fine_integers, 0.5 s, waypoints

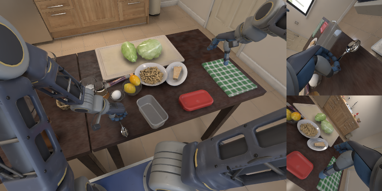R 506 -467 1055, 0 0 -100, 100 0 0, 81, tips 13 -10 103, 18 89 104, 3 90 105, -11 90 102. L 500 -45 814, 0 -1 -100, -7 100 -1, 0, tips 15 -30 91, 16 -43 92, 6 -37 56, -9 -35 50. Camera 133 -26 1436, 58 -21 -79, -34 -94 0
50597,-46716,105520,-22200,-22202,21,8060,1253,-1034,10330,1775,8898,10428,330,8962,10528,-1055,8989,10218,50005,-4454,81432,-1130,31394,-232,0,1462,-3002,9107,1594,-4312,9160,565,-3706,5593,-895,-3533,4980

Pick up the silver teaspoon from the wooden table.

50583,-46720,105518,-22205,-22217,23,8060,1251,-1033,10330,1776,8897,10428,329,8961,10529,-1056,8988,10219,50996,-4488,80751,-1124,31404,-240,0,1539,-3404,8925,1650,-3993,8994,560,-3710,5672,-897,-3535,4971
